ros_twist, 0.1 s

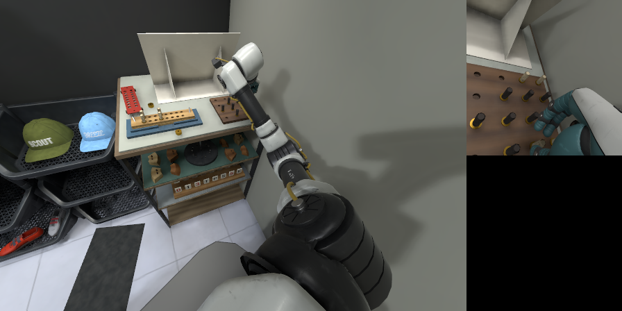R 488 -551 100, 2 -5 -100, 52 -85 5, 17, tips 15 30 125, 24 63 125, 6 63 125, -10 40 66, -21 39 59. Base. Head -46 45. Camera 109 -64 456, 40 -51 -76, -71 -70 9

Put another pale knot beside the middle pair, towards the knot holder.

twist: {linear: {x: -0.025, y: -0.044, z: -0.089}, angular: {x: 0.01, y: -0.06, z: -0.13}}
gripper: {position: 0.018}
thumb: {thumb_x: 0.000, thumb_y: 0.000, thumb_z: 0.000}
index: {index_x: 0.000, index_y: 0.000, index_z: 0.000}
middle: {middle_x: 0.000, middle_y: 0.000, middle_z: 0.000}
ring: {ring_x: 0.000, ring_y: 0.000, ring_z: 0.000}
little: {little_x: 0.000, little_y: 0.000, little_z: 0.000}
cmd_vel: {linear: {x: 0.000, y: 0.000}, angular: {z: 0.00}}
head: {pan: 0.00, tilt: 0.00}
